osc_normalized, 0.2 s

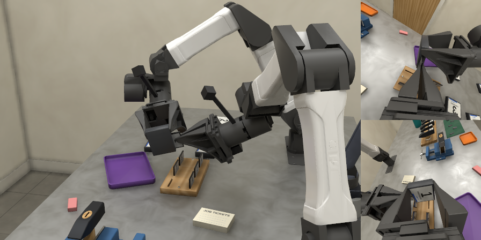R 403 -29 153, -21 86 -47, 97 12 -21, 54. L 353 -37 132, 89 3 -45, 15 -96 23, 3. Camera 189 864 512, 17 -92 -34, -99 -17 -3

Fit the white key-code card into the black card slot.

[0.004, 0.001, 0.000, 0.000, -0.003, -0.002, -0.18, 0.013, 0.002, -0.001, 0.000, 0.000, 0.000, 1.00]
